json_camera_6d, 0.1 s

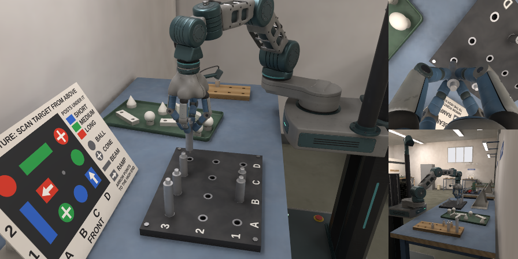R -15 -13 948, 0 88 48, -25 46 -85, 16, tips 0 -18 156, 18 0 157, 0 17 157, -17 0 157. Base. Camera 571, 0 -88 -47
{"arm": {"position": [-0.015, -0.013, 0.948], "rotation": [0.967, 0.119, -0.223, -0.253, 0.465, -0.849], "gripper": 0.016, "thumb": [0.000, -0.018, 0.156], "index": [0.018, 0.000, 0.157], "middle": [0.000, 0.017, 0.157], "ring": [-0.017, 0.000, 0.157]}, "base": [0.000, 0.000, 0.000]}

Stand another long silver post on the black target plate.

{"arm": {"position": [-0.015, -0.002, 0.951], "rotation": [0.968, 0.116, -0.225, -0.253, 0.457, -0.853], "gripper": 0.002, "thumb": [0.000, -0.008, 0.151], "index": [0.000, 0.000, 0.148], "middle": [0.000, 0.000, 0.148], "ring": [0.001, 0.000, 0.147]}, "base": [0.000, 0.000, 0.000]}
